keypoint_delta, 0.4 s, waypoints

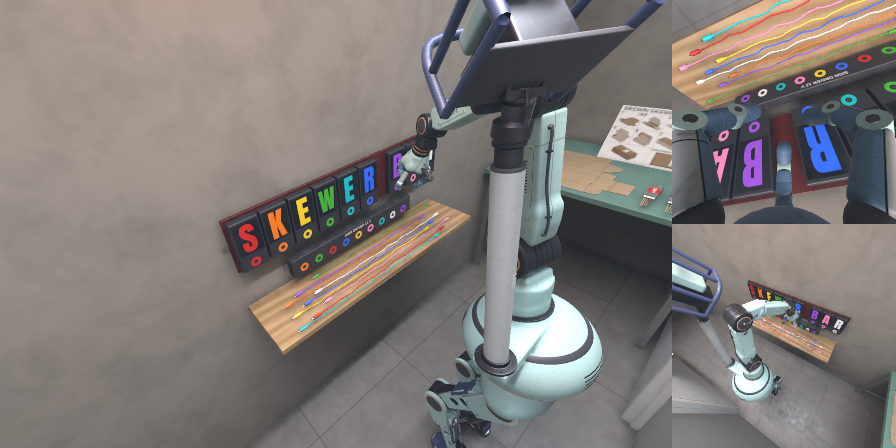R 198 550 1028, -25 92 30, -95 -30 13, 49, tips 0 -36 139, 27 15 133, -27 15 133. Base. Camera 1661, -6 56 83, 99 10 0

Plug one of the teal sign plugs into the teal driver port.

R505528503484495510507482539t500504498i498500500m502500500 B500500500
